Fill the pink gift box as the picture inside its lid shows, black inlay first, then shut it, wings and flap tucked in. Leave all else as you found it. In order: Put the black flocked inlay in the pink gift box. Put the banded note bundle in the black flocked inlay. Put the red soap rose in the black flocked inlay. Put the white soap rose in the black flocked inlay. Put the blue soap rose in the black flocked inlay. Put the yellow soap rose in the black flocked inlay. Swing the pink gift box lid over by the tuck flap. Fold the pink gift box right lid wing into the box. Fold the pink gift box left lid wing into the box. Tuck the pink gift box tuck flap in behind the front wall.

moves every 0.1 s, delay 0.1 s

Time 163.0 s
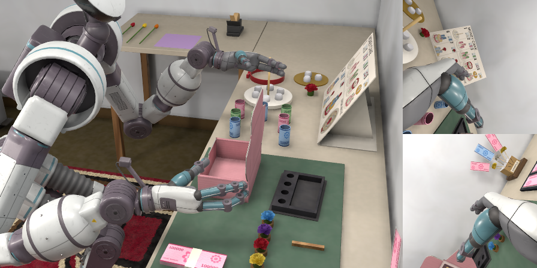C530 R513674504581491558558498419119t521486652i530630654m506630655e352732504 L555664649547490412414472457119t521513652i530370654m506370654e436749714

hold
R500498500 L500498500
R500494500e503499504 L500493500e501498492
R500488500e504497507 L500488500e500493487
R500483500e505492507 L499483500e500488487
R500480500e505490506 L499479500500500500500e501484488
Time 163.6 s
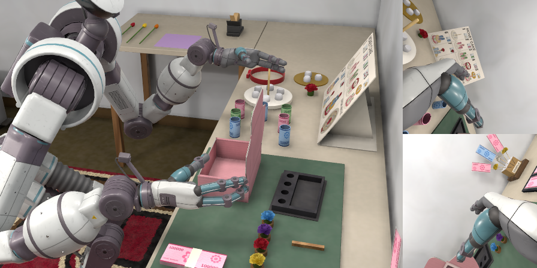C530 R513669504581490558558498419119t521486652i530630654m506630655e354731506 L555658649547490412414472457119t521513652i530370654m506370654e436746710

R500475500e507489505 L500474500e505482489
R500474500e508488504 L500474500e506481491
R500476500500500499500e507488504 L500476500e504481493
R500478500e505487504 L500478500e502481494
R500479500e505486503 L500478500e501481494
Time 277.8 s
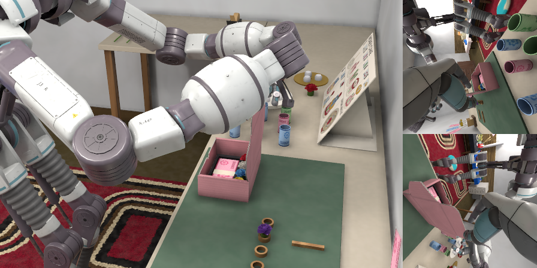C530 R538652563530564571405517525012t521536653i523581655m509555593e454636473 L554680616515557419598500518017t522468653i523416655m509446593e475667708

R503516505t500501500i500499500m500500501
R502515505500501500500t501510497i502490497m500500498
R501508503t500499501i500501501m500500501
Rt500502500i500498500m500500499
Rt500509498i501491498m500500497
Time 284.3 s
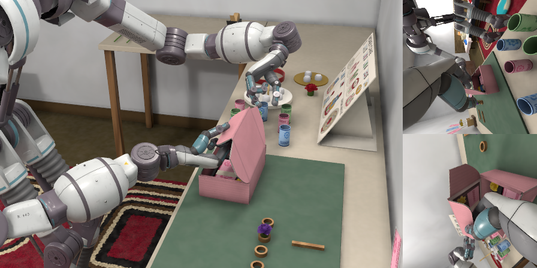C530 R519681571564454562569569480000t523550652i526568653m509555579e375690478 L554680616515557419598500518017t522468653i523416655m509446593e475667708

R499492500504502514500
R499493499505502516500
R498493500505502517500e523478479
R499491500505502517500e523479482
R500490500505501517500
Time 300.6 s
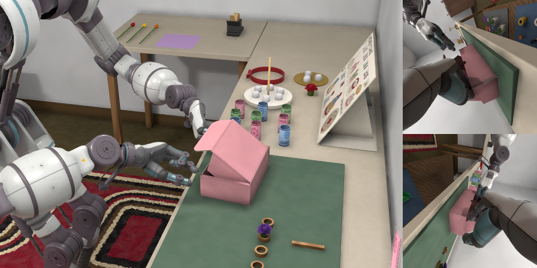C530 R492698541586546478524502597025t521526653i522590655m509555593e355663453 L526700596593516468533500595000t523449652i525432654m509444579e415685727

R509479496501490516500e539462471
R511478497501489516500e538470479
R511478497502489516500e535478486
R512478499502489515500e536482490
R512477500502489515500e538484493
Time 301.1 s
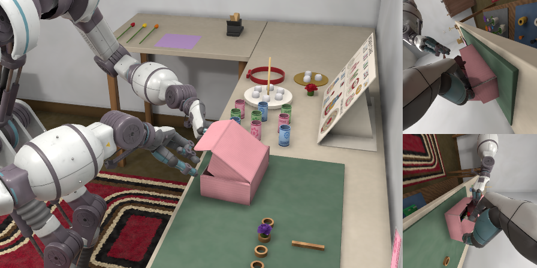C530 R495689540573567493507504600025t521526653i522590655m509555593e370650444 L526700596593516468533500595000t523449652i525432654m509444579e415685727

R513478501501487514500 Lt500472487i506532484
R512481504501485512500
R511484509501483509500
R510488512500482505500
R509491514500481502500
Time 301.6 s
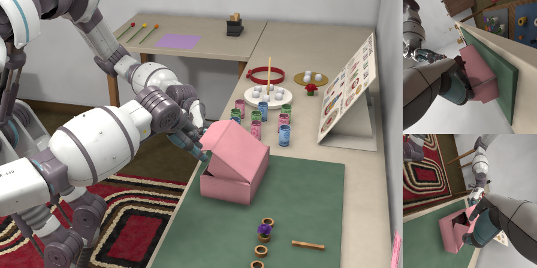C530 R501679544557581513476501597025t521526653i522590655m509555593e393646444 L526700596593516468533500595000t522449652i525432654m509444579e415685727

R508493515500481501500
R508494515500482501500
R509494515500482501500
R509494515500481500500
R508495515500481500500
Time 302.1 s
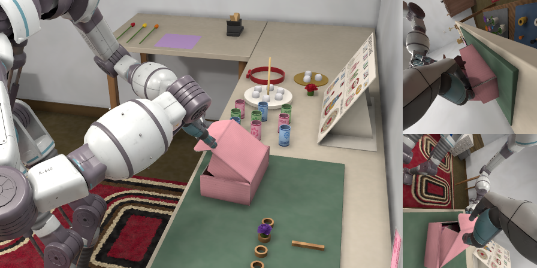C530 R505675553548581533443500582025t521526653i522590655m509555593e410650451 L526700596593516468533500595000t522449652i525432654m509444579e415685727

R508497516500482500500
R509499518500482500500
R510504519501482500500
R510508520502482499500
R510512521502482499500
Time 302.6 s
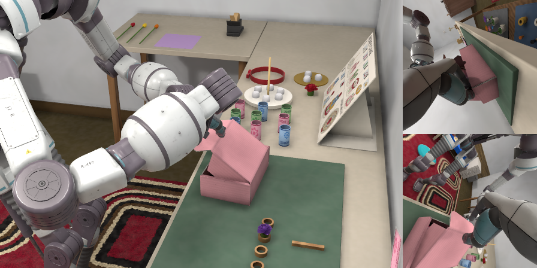C530 R509676564534580549418499557025t521526653i522590655m509555593e428654462 L526700596593516468533500595000t522449652i525432654m509444579e415685727

R511513522502482498500
R510512520502485498500e525503522
R507510515501489499500
R504506508500494499500
R501502502500498500500
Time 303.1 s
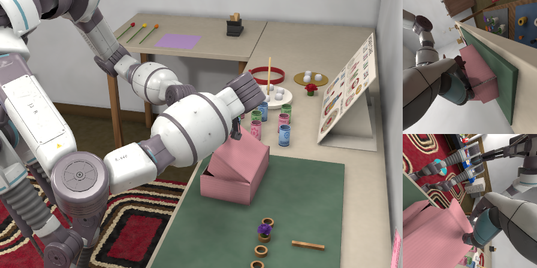C530 R513681573523577559407500536025t521526653i522590655m509555593e439656472 L526700596593516468533500595000t522449652i525432654m509444579e415685727

hold
hold
hold
L500500500500500500500
hold
hold
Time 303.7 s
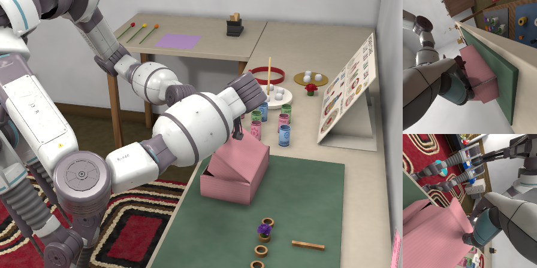C530 R513682573522577559406500535025t521526653i522590655m509555593e439656473 L526700596593515468533500594000t522449652i525432654m509444579e415685727

hold
Lt500473488i506531484
R501502499 Lt500487495i503515494
R501504497500500499500 Lt500501500i500500501
R501505496 Li500499500
R501504496
Lt501499499i500499499
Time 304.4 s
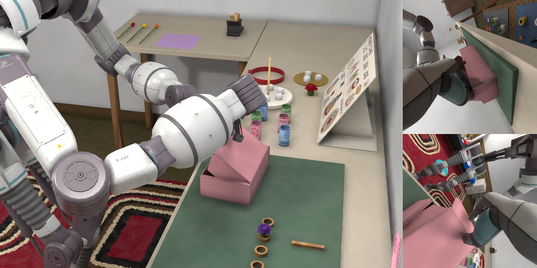C530 R513683572523577559406501535025t521526653i522590655m509555593e439656472 L526700596593515468533500594000t522452653i525431655m509444579e415685727

R501501500 Lt501500500i500499500
Lt500505500i499494500m500500501
Lt500510500i499492500m500502505
Lt500511500m500504507
Lt500506500m500501505
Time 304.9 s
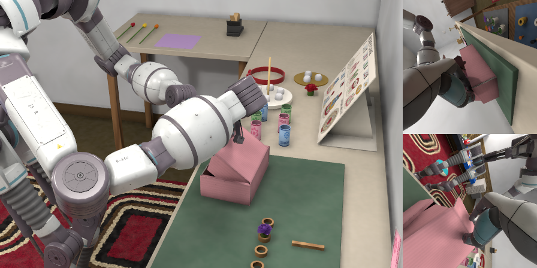C530 R513683572523577559406501535025t521526653i522590655m509555593e439656472 L526700596593516468533500594004t522459653i524424654m509445582e415685727

L498500501m500500504
L488501505500500501500t500499501m500500503
L477500510m500500503
L476497521501501503500m500500503
L486493530502502506500m500500503
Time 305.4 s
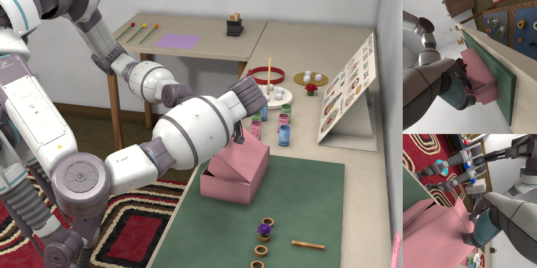C530 R513684572523577559406500535026t521526653i522590655m509555593e439656472 L521700598593517468533500594008t522463653i524422654m509447588e411684730

L505490532502503510500m500500503e524455540
R501501500 L523487529502504514500e542452534
L534485515503505516500m500499502e547468516
L538484501503505517500e548487497
L537484493503505517500e549496488
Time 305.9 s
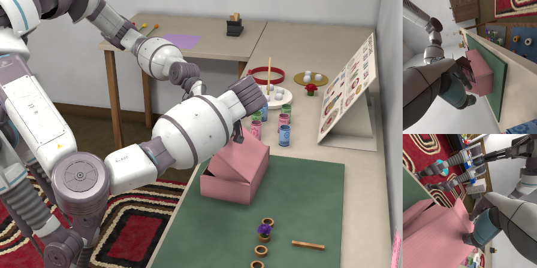C530 R513683572523577559406501535026t521526653i522590655m509555593e439656472 L528695611584539463539504592007t522462654i524422654m509446592e429663745

L537484491504506517500e549498483
Ri500499500 L535487488504506517500
L533491484503505517500
L529499478503505517500
L527503472503505517500
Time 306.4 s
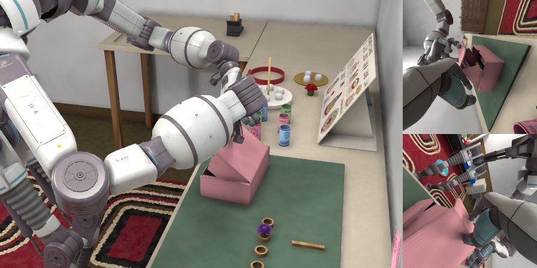C530 R513683572523577559406501535026t521526653i522589655m509555593e439656472 L545689604563565458545512588008t522462654i524422654m509446593e454665730

L525506468504505516500
L524508466504505516500
L522509465504505517500
L520511465504504517500
L512514466504504516500
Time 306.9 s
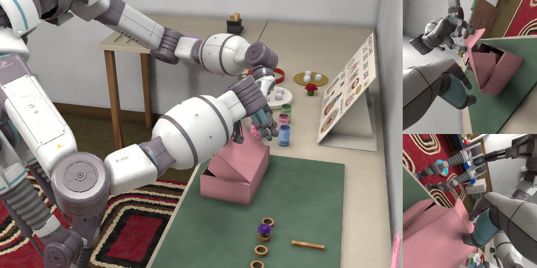C530 R513683572523577559406501535026t521526653i522590655m509555593e439656472 L557694586535584458549522584008t522462654i524422654m509446593e477668703

L501519467503505515500
Rt500501501 L492521471503504514500
R500500500500500499500i500501500 L487519477503503512500
R499501500499500496500i500501500 L486513487
R499503501498500492500i500500499 L487507495500500502500
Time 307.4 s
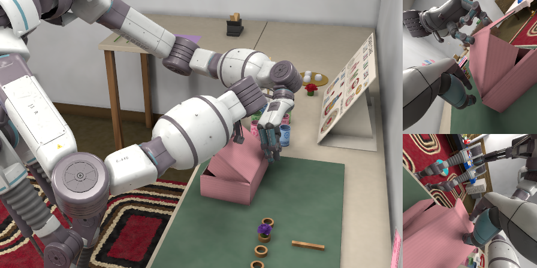C530 R513683571524577559407502535025t521527654i522590655m509555593e438656472 L554705571509592462548530582008t522462654i524422654m509446593e484670687

R498504502496500488500t501500500i500499500 L492503500
R499505501495500486500t501500499 L498501501500500500500
R501507499495500487500
R504508498496500489500
R507508497497500493500 Li500499501
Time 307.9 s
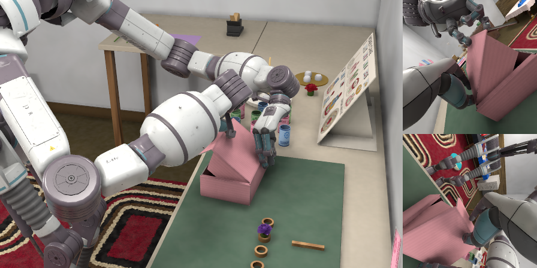C530 R514686572539575554409523534025t522527653i522591655m509555593e434656469 L551706571508592462548530582008t522462654i524422654m509446593e483671687

R509508497499500497500i500498500 Li499499501
R511509496
R511508496500500501500
R508505498
Ri501496499
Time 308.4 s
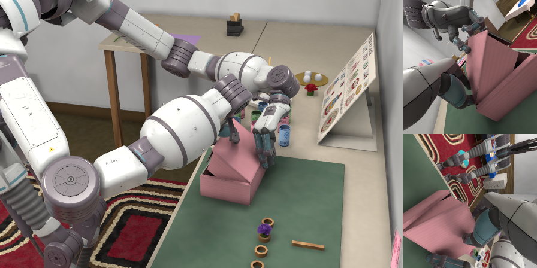C530 R518690570543574552410528533026t522527653i522592655m509555593e435657470 L551706571508592462548530582008t522462654i523421655m509446593e483671687

hold
Ri501496499
Ri501495500 Li500501499
hold
hold
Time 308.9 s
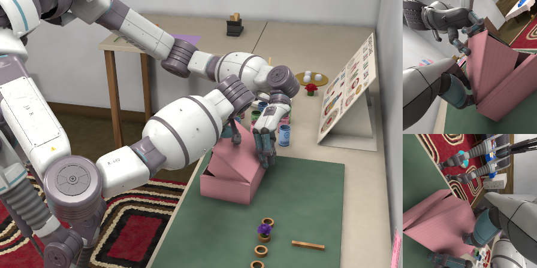C530 R519690570543574552410529533026t522527653i522591655m509555593e435657470 L551706571508592462548530582008t522462654i523422655m509446593e483671687

hold
R500506500500500497500
R498512501499501494500i501495499
R495514502498501492500
R493512503497500493500e490502494
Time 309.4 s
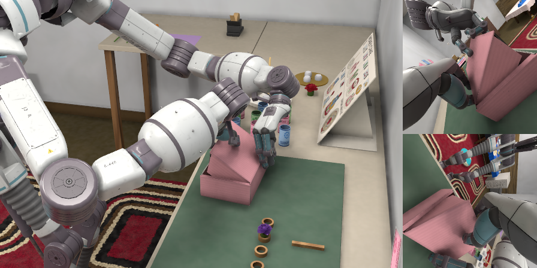C530 R518693570548571551413536533025t522527653i522589654m509555592e432659469 L551706571508592462548530582008t522462654i523422655m509446593e483671687

R493511503499500498500i500496500m499499501e495501496
R496507502501500503500e499502500 L500500500
R498505501503500509500t500502500
R501504500505500514500 Li500499501
R502504500506499517500t502505500
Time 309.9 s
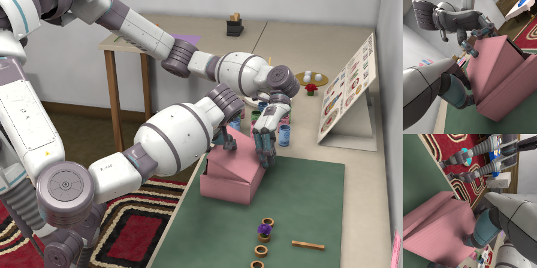C530 R515697571542574553410527535028t519523653i522589655m508554593e432660469 L551706571508592462548530582008t522462654i523422655m509446593e483671687

R504504500507499518500
R505505500507500517500t503504500i500497499
R505506500506500516500t503504500
R504506500505499514500t505503500
R504505500504499511500
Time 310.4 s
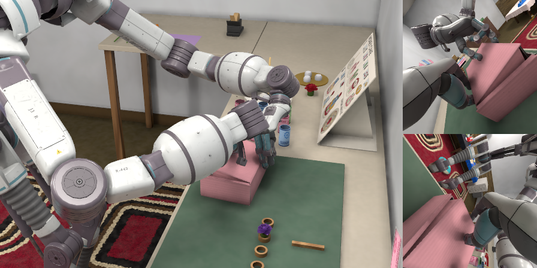C530 R516698570521576561407497535025t518527653i522591655m508554593e437662476 L551706571508592462548530582008t522462654i523422655m509446593e483671687

R503505501503500510500t507502501
R502504500503500510500 Li500500499
R501504500503500509500t505500501i500501501
R501503500503500508500i500502500
R500503500t505499500i500502500
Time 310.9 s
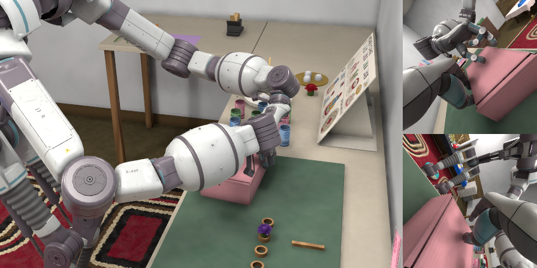C530 R517700571509575566408480535023t521528654i522588655m508554593e441663481 L551706571508592462548530582008t522462654i523422654m509446593e483671688

hold
Rt505499500
Rt505499500
Rt505499500
Rt505499500 Li500499501
Rt505498500
hold
R499500499t505496500i499503500e501496498 L500498500t500501500i500499500
R497490495t505492500i499506500 L503489501t500505500i499495500
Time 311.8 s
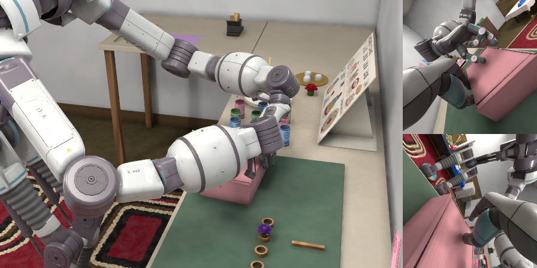C530 R516700571508575566408479534024t521527653i522589654m508554593e441663480 L551706571508592462548530582008t522462654i523421655m509446593e483671688

R495479489t505488500i499509500 L505477503t500508500i499490500e508489504
R487474481500500501500t499488500i499510500 L503469509t500510500i499489500e508486511
R480474473t496490500i499511500 L499465517t500511499i499490499
R475477468t496491500i500511500 L495465524t500511499i499491499
R473479467t497492500i500509500e474489471 L493465527t500510500i499492500
